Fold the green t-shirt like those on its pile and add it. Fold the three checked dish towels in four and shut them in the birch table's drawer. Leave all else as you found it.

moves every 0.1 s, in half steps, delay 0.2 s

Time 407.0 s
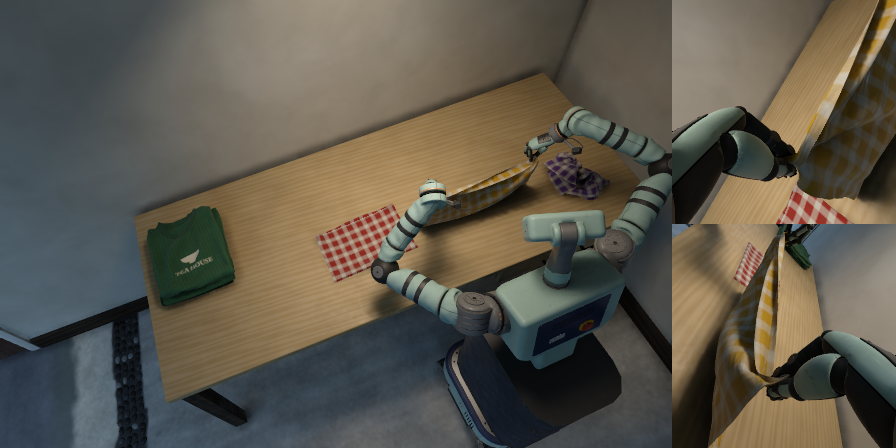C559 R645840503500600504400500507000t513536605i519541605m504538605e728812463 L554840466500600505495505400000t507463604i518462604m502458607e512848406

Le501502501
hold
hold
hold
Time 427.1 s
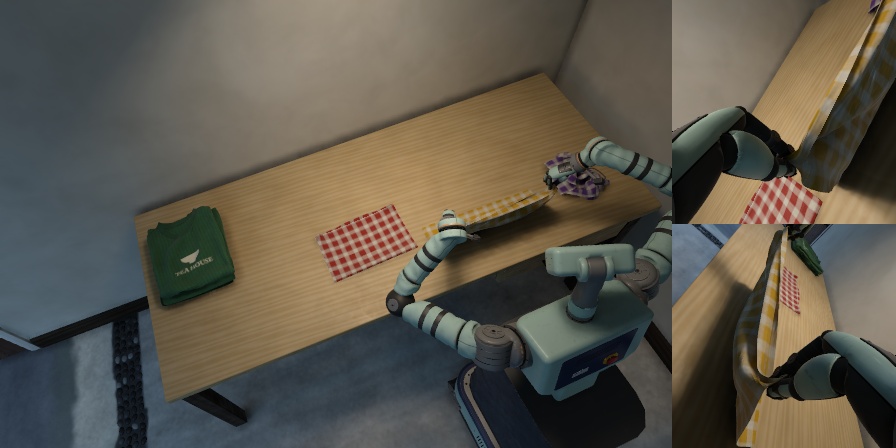C559 R657851478500600504400500506000t513536605i519541605m504539605e742817437 L566848439500600506495506400000t507463604i518462604m502458607e523857379

R513530470 L511528469
R513530470 L510528470e503530483
R511530472 L508528472e506532483
R511530474 L508528472
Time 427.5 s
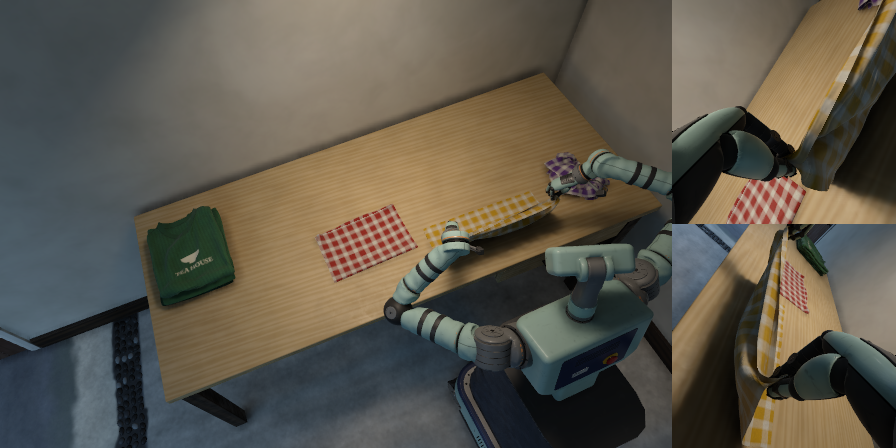C559 R660858471500600504400500506000t513536605i519541605m504539605e746817433 L568855433500600506495506400000t507463604i518462604m502458607e522862374

R511528474 L510526473
R510526476 L507524476
R507516484 L504514484
hold
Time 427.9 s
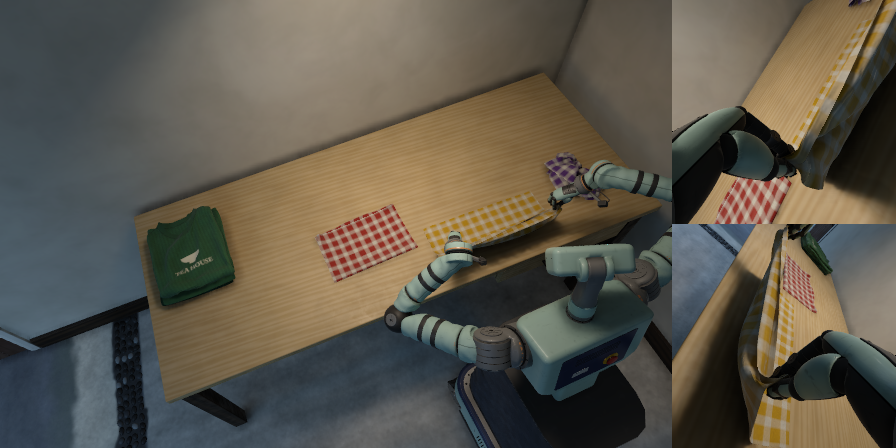C559 R662865466500600504400500506000t513536605i519541605m504539605e749817429 L571861427500600506495506400000t507463604i518462604m502458607e522867370

hold
hold
hold
hold
